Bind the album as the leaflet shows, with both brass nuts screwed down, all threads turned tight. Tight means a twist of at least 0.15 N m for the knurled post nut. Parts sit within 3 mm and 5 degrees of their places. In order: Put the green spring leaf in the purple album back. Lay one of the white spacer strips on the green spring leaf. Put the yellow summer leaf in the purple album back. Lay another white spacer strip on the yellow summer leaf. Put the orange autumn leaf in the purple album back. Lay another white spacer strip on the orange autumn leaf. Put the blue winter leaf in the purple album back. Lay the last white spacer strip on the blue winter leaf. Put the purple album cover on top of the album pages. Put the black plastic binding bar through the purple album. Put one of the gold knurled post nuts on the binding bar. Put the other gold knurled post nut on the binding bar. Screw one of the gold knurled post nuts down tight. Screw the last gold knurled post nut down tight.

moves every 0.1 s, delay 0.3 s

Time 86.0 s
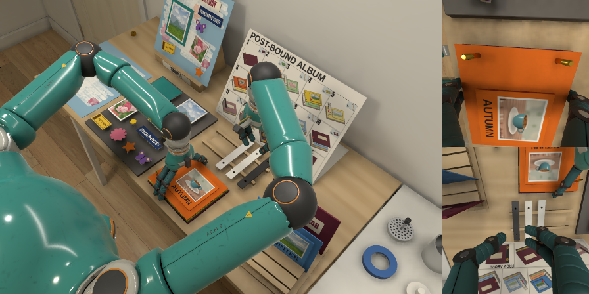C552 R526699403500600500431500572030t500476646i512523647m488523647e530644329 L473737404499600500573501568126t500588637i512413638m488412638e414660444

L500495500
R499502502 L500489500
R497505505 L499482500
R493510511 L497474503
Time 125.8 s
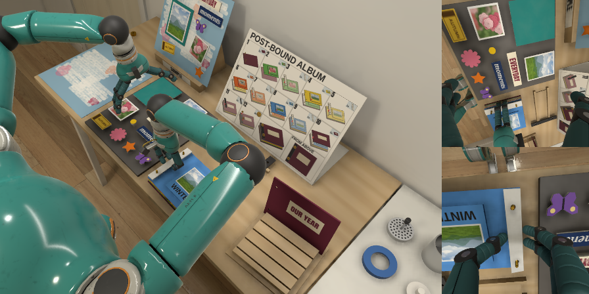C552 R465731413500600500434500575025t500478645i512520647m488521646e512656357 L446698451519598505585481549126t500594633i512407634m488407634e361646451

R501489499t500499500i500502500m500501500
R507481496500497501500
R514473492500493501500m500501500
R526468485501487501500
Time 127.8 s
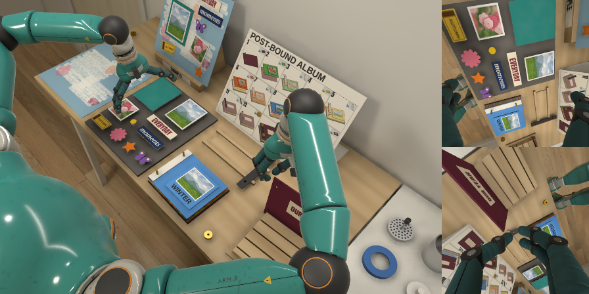C552 R538686370484599505408487463009t500487644i512512646m488513646e539647294 L446698451519598505585481549126t500594633i512407634m488407634e361646451

R533509481501484501500
R527509485501487500500e500500498
R521509488501489500500e500499499
R514506492501493500500e501503500
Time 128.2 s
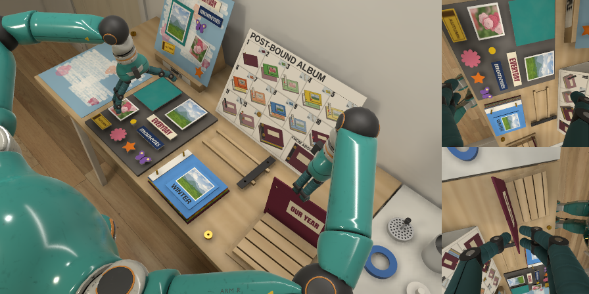C552 R554688360480598503422486439013t500484645i512515646m488515646e539649291 L446698451519598505585481549126t500594633i512407634m488407634e361646451

R509504495500496500500e501504501
R504502498500498499500e500501499
hold
R500500500
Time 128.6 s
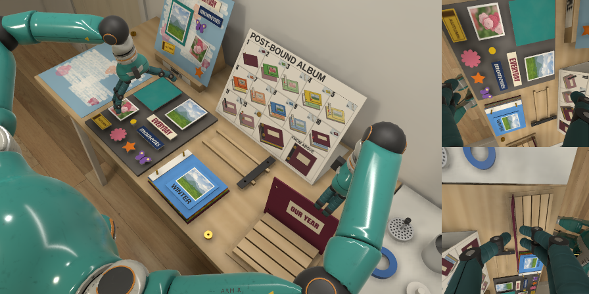C552 R564692354478598501434486426014t500484645i512515647m488515646e539651291 L446698451519598505585481549126t500594633i512407634m488407634e361646451

hold
hold
R499503500
R499507499
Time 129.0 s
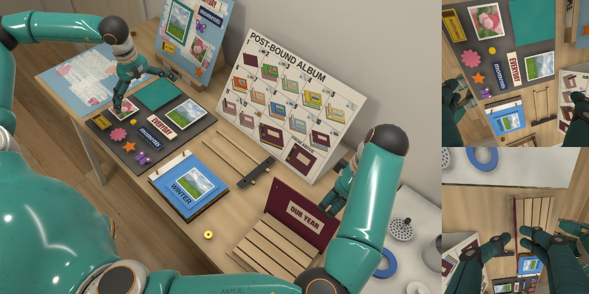C552 R565692353479598501434487426014t500484645i512515647m488515646e539651291 L446698451519598505585481549126t500594633i512407634m488407634e361646451

R499510499500500501500
R498512499
R498513499
R499512498
R500509499
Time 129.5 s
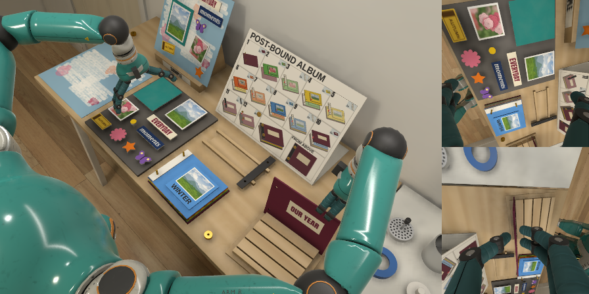C552 R564695353479598500434486426014t500484645i512515647m488515646e540652290 L446698451519598505585481549126t500594633i512407634m488407634e361646451

R500507500t500504500i500496500m500497500
Rt500505500i500495500m500496500
Rt500505500i500495500m500496500
Rt500505500i500495500m500496500
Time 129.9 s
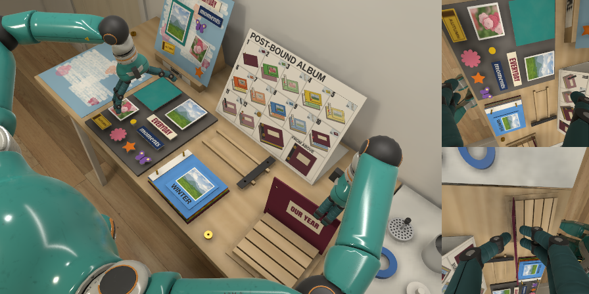C552 R564700353479598501435486426014t500484645i512515647m488515646e540654288 L446698451519598505585481549126t500594633i512407634m488407634e361646451

Rt500505500i500495500m500496500
Rt500505500i500495500m500496500
Rt500500499i500500499m500495500
Rt500512494i500490495m500492496
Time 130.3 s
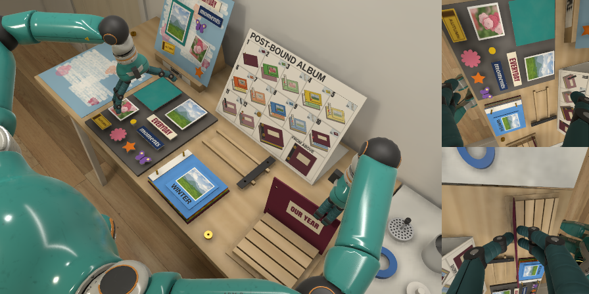C552 R564701353479598501435486426003t500490646i512509647m488510646e540654288 L446698451519598505585481549126t500594633i512407634m488407634e361646451

Rt500524486i500481490m500483491
Rt500532478i500475486m500477486
Rt500531479
R500496500t500530480i500475486
R500491501 Lt500503497i500496498m500497498
R501484502
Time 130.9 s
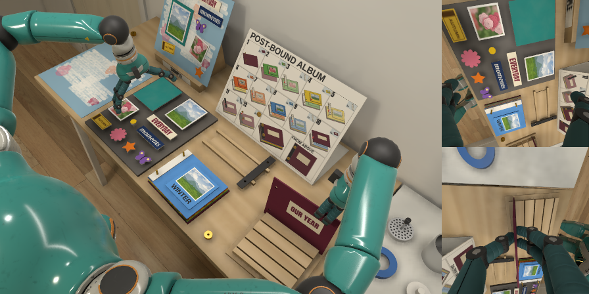C552 R564701353479598500435486426000t500493645i512507646m488507646e540654288 L446698451519598505585481549126t500594633i512407634m488407634e361646451

R499479505
R492476511 Lm500498499
R484476518
R473480527e498490518
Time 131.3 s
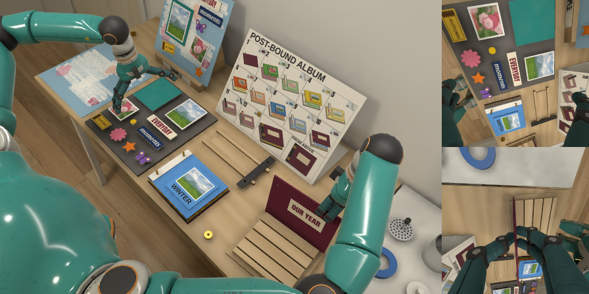C552 R564697353479598500434486426000t500493645i512507646m488507646e540653289 L446698451519598505585481549126t500596631i512404633m488406633e361646451

R463484535e498492523
R456487539e497493526
R454489540500500501500e496494530 L500500499
R457490537500501503500e495495531 L502498495501501499500
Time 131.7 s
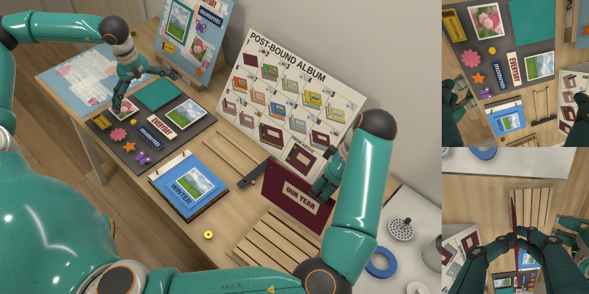C552 R555686363479598501434486426000t500493645i512507646m488507646e539648298 L446698451519598505585481549126t500597630i512403632m488404632e361646451

R461492533499503505500e494497530 L506497490501503498500
R469496522496506508500e495501526 L512495481501505497500
R476500512494508512500e497505518 L517492473502506495500
R482503503494510517500e500508509 L522489466503508493500
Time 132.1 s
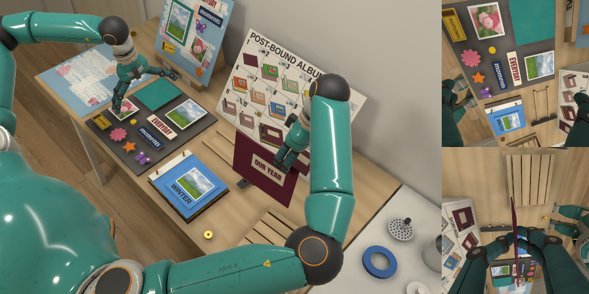C552 R536682380477597500434484426000t500493645i512507646m488507646e537646312 L446697450520598506586480548126t500597630i512403632m488404632e361646451

R486505497492512519500e502511503 L524488461503510493500
R489506494491513520500e504512499 L524488459503510493500
R489505495492513520500 L525487459503509492500
R489507494492513520500 L525489460503509492500e526491497
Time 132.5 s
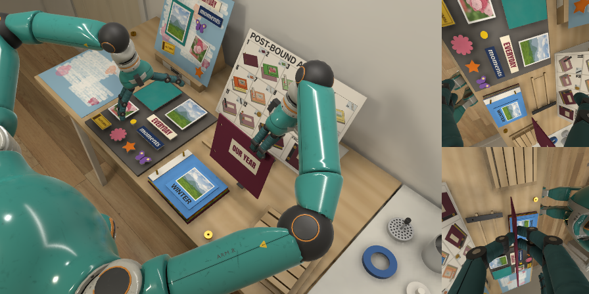C552 R525682385457590496430464438000t500493645i512507646m488507646e536649317 L455694437528596506588471538126t500597630i512403632m488404632e368644451

R488507494491512520500 L525488460503510493500
R488507494491512520500 L525488459503510493500
R488507494491513519500 L525489460503509492500
R487506494491513519500 L524492464502509493500
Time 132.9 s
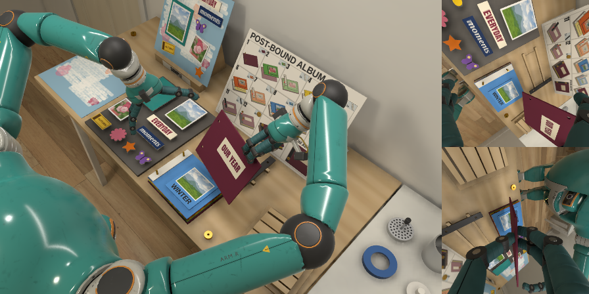C552 R520684382432573496434437458000t500493644i512507646m488507646e538656314 L466688419540591507589460523126t500597630i512403632m488404632e379641450

R487506494492512520500t500529481m500476486 L523497469502508494500
R489506494493511518500 L521505479502505496500
R491505495493510515500e503522482 L519512487501503497500e519503496
R493503497495507511500e502521488 L515516494
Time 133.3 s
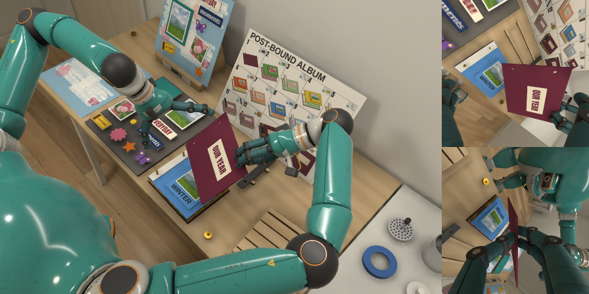C552 R513687380414550503450416480000t500493644i512508646m488507646e541664307 L477684402550587504586450508126t500597630i512403632m488404632e393639447

R495503498497504507500e501513493 L512517499
Re500506496 L508513501
L505508501
R500500500500500501500
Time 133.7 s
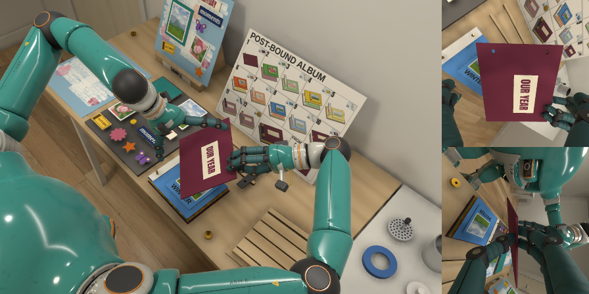C552 R509688378406533511466406493000t500493644i512508646m488507646e542671301 L485689397553585503585447504126t500597630i512403632m488404632e401642446

hold
L500500500
hold
hold
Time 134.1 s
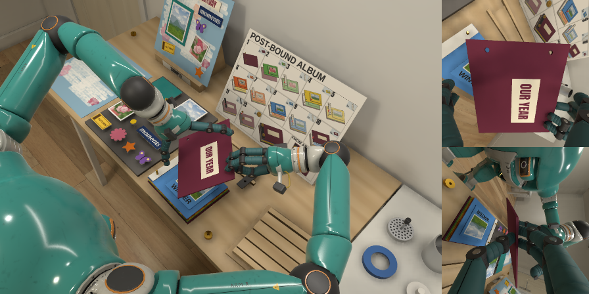C552 R509688378406531512468405495000t500493644i512508646m488507646e542672301 L487692397553585503585447504126t500597630i512403632m488404632e402643446

L503502502500500501500
L506505504499500502500
L508510505499499503500
L509512504
L508510502
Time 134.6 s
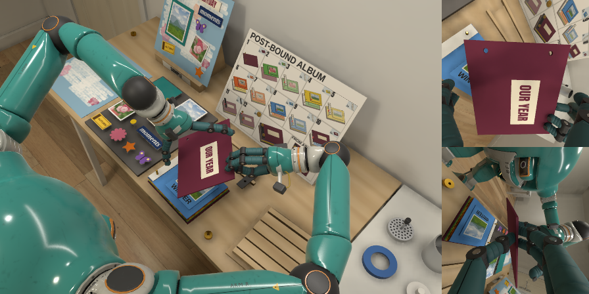C552 R509688378406531512468405494000t500493644i512508646m488507646e542672301 L488693398552586503585448505126t500597630i512403632m488404632e403644446

L505508501
hold
hold
hold
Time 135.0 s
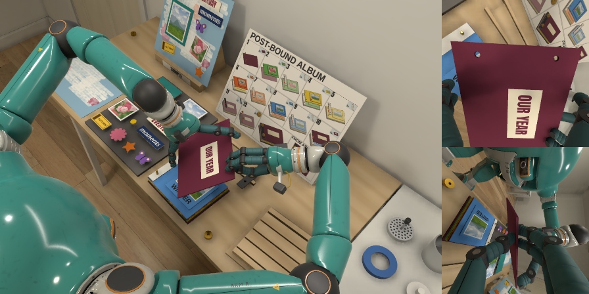C552 R509688378406531512468405494000t500493644i512508646m488507646e542672301 L492698399550587503586450506126t500597630i512403632m488404632e405646445

Lt500493506i500508504m500509506
Lt500489509i500511507m500513508
Rt500528482 Lt500489509i500511507m500511508
Lt500490507m500502501
Lt500496502i500503502m500504502
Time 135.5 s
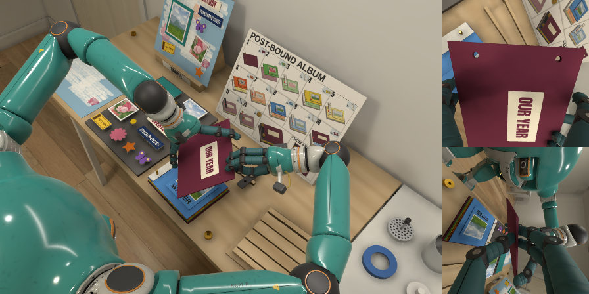C552 R509688378406531512468405494000t500493644i512508646m488507646e542672301 L492698399550586503586450506126t500592634i512409636m488410637e405646445

Lt500487506i500511505m500513506
Lt500477509i500520508m500522509
Lt500474511i500522509m500523510
Lt500474510m500523509
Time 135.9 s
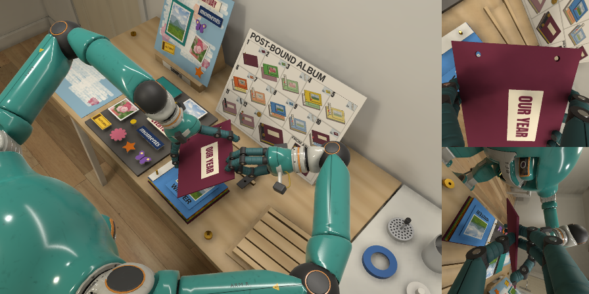C552 R509688378406531512468405495000t500493644i512508646m488507646e542672301 L492698399550586503586450506126t500589637i512412638m488412638e405646445

Lm500522509
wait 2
Rt500515493i500486494m500487494
Rt500499500i500499500m500499500
Rt500499500i500501500m500501500
Rt500498500i500502500m500503500
Rt500497499i500503499m500504499
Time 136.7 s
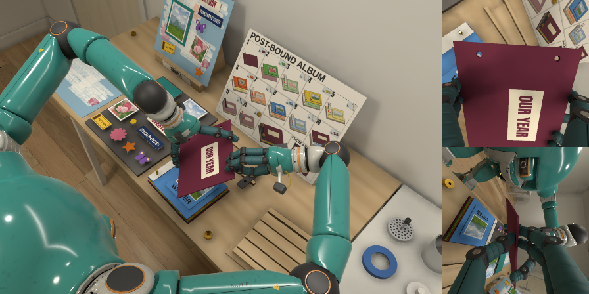C552 R509688378406531512468405495000t500493645i512508647m488508646e542672301 L492698399550586503586450505126t500588637i512414639m488414638e405646446

Rt500495500i500505499m500505500
Rt500494500
Rt500495501i500503500
R502500499t500498500m500502500
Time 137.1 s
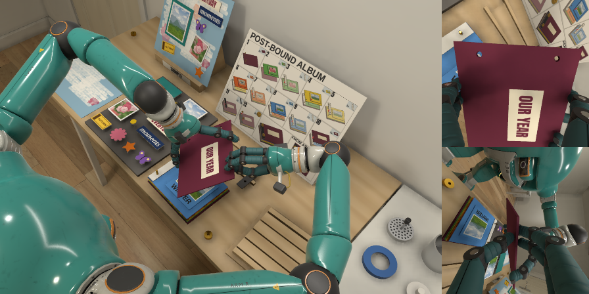C552 R509688378406531512468405494007t500488645i512512646m488512646e542672301 L492698399550586503586450505126t500588637i512414639m488414638e405646445

R505499499t500499500
R510497499500500499500m500501500e499504501 L499501500499499501500
R514495500499501498500e500502505 L498503500499497503500
R516495502497503495500t500492500i500508500m500508500e500497504 L495507501498494505500
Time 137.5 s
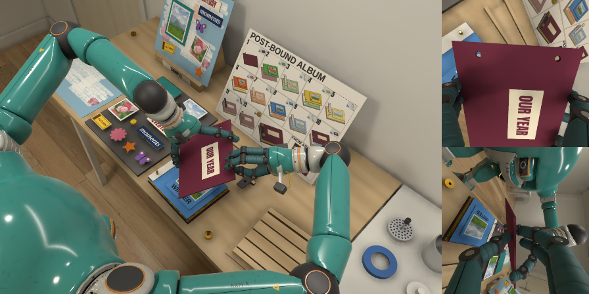C552 R510688378406531512468405494014t500484645i512515646m488515646e542672301 L492698399550586503586450506126t500588637i512414639m488414638e405646445

R516495504496505492500e500491503 L492511502497491506500
R512496508494507489500e500485503 L489514503496488508500
R507498511492509486500 L487517503495486511500
R504499512491509484500 L486519503495485512500i500519508
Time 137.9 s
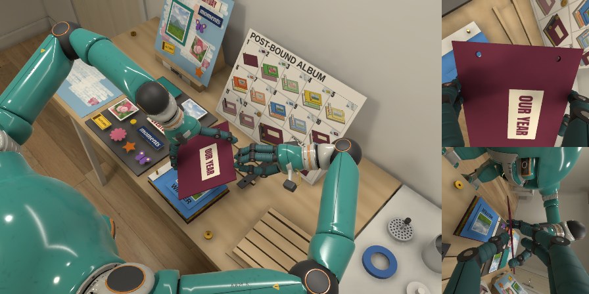C552 R517686379409538514461408499025t500478645i512520646m488520646e541671302 L489701400544590504588456515126t500588637i512414639m488414639e407647445

R504499513491510483500 L486518503495484512500
R504500513491510483500 L485519503495484512500
R503500513491510483500 L485519503495484512500
R502500514491510483500 L486519504495485512500
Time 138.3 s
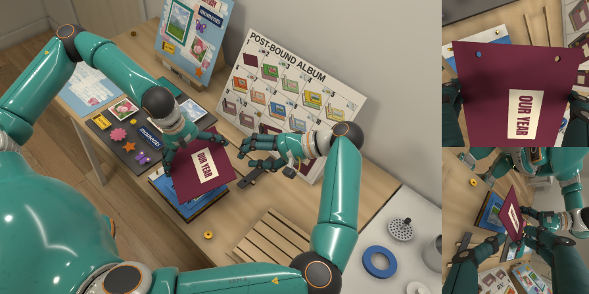C552 R520686383420557519445418515030t500476645i512522646m488523646e541665303 L484708401530595505589470535126t500588637i512414639m488414639e408648444

R503500514491510483500e495480509 L487519503495485511500
R503502514491510483500 L488520503496487510500
R503505514492510483500 L491520502497490508500
R503511514491510484500 L493521502498493505500
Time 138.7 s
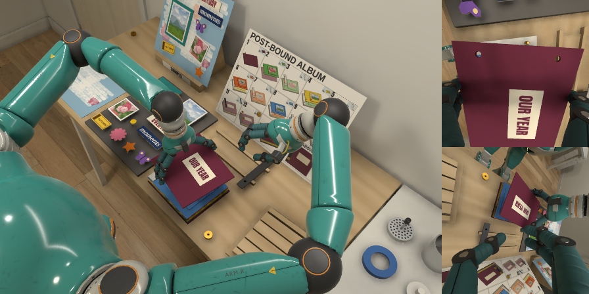C552 R522687390444580519429441537030t500476645i512523646m488523646e540655308 L476718403509600502580492560126t500588637i512414638m488414639e411652444

R503511514491510483500 L497517501499497502500
R502514514491510483500 L499513500
R502515514491510483500 L500509500500500500500
R503515514492510484500 L500505500
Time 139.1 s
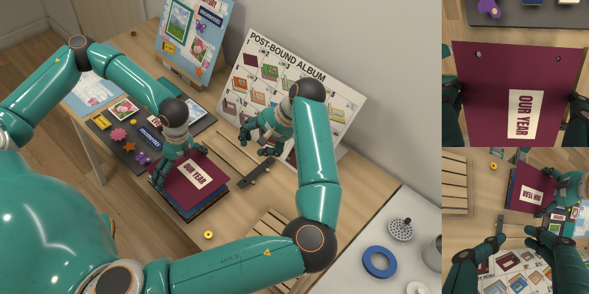C552 R524691396469594514424467555030t500476645i512523646m488523646e537650315 L473727403500600499573501568126t500588637i512414639m488414639e412657444

R502513512493509486500
R502510509494506489500e491493518 Le500500501
R501506506496504493500
R501503503498503496500
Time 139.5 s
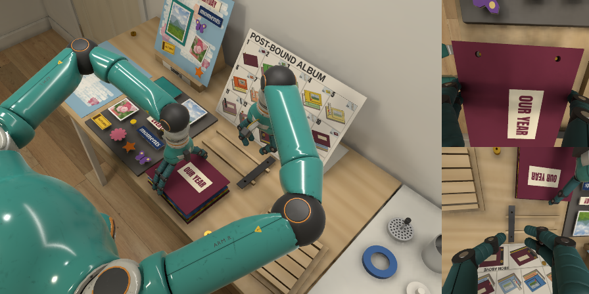C552 R526697402493600504428492569030t500476645i512523646m488523646e533648326 L473730403500600499573501568126t500588637i512414639m488414639e412658444

hold
R500501500
Li500518507m500523509
hold
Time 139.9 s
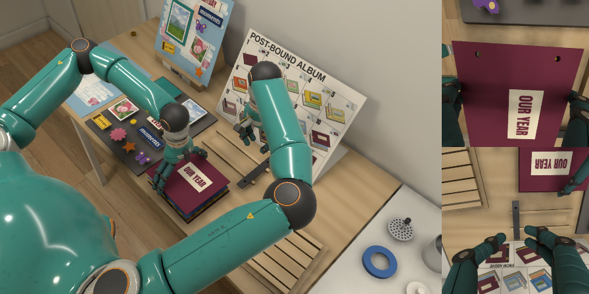C552 R526699403500600500431500572030t500476645i512523646m488523646e531646329 L473729403500600499573501568126t500588637i512414639m488414639e412658445

hold
L500501500
L500502500
L500504500500500499500
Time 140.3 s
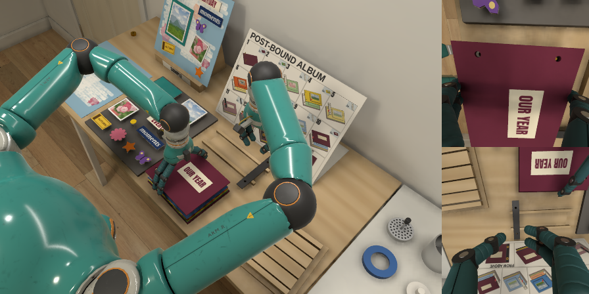C552 R526699404500600500431500572030t500476645i512523646m488523646e531646330 L473729403500600499573501568126t500588637i512414638m488414639e412658445

L500504500
L500504500
hold
L500501500
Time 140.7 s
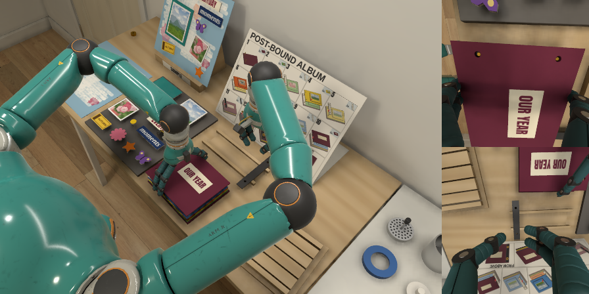C552 R526699404500600500431500572030t500476645i512523646m488523646e531646329 L473731403501600499573500568126t500588637i512414638m488414639e412659445

hold
L500500500
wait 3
L500501500
L500503500499500499500
L500505499
L500505500
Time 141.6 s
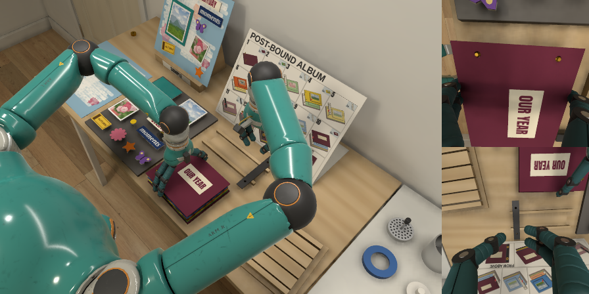C552 R526699404500600500431500572030t500476645i512523646m488523646e531646329 L473732403501600499573500568126t500588637i512414638m488414639e412660445

L500504500
hold
hold
L500500500
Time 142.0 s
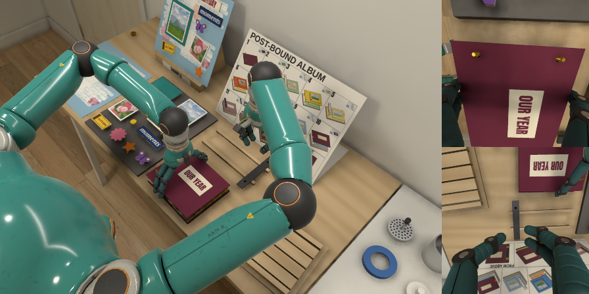C552 R526699404500600500431500572030t500476645i512523646m488523646e531646329 L473734403502600498573500568126t500588637i512414638m488414639e412661445

hold
Lt500481508i500513506m500517507
Lt500494503i500504502m500506503
Lt500501500i500499500m500499500
Lt500502498i500498498m500498498
Li500497498m500498498
Lt500501499
Li500499500
